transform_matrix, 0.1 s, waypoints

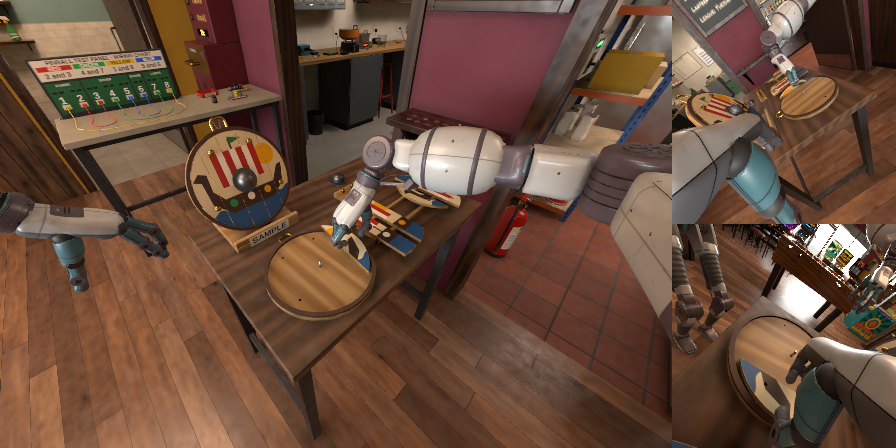R 691 -282 865, 6 -7 -100, -24 97 -9, 24, tips 24 27 135, 25 88 135, 9 55 93. L 706 238 972, 0 0 -100, -30 96 0, 119, tips 21 14 152, 30 -130 154, 6 -130 154. Base. Head -23 41. Camera 218 -33 1383, 70 -29 -65, -39 -92 0
right matrix: -0.969 -0.241 0.060 0.691 -0.245 0.967 -0.075 -0.282 -0.040 -0.087 -0.995 0.865; gripper: 0.024; thumb: 0.024 0.027 0.135; index: 0.025 0.088 0.135; middle: 0.009 0.055 0.093
left matrix: -0.955 -0.296 0.004 0.706 -0.296 0.955 -0.001 0.238 -0.004 -0.002 -1.000 0.972; gripper: 0.119; thumb: 0.021 0.014 0.152; index: 0.030 -0.130 0.154; middle: 0.006 -0.130 0.154
base: 0.000 0.000 0.000
head: -0.398 0.712

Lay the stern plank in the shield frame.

right matrix: -0.968 -0.243 0.060 0.691 -0.247 0.966 -0.073 -0.282 -0.040 -0.085 -0.996 0.864; gripper: 0.032; thumb: 0.023 0.022 0.137; index: 0.023 0.094 0.139
left matrix: -0.951 -0.309 0.007 0.707 -0.309 0.951 -0.004 0.238 -0.006 -0.006 -1.000 0.971
